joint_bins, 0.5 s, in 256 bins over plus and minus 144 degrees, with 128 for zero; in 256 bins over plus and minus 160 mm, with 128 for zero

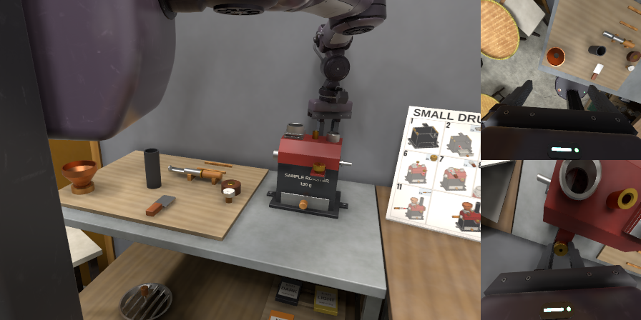R joints 85 42 -101 42 -77 8 79, 590 -445 148, 0 0 -100, -21 98 0, 27. L joints 138 40 -129 109 -73 31 152, 462 211 352, 0 0 -100, 0 -100 0, 110. Torso joints 835. Base. Camera -336 -255 439, 93 6 -36, 7 -100 2

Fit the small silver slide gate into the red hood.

131 129 123 131 129 131 130 86 128 128 128 128 128 128 128 255 128 128 128 128
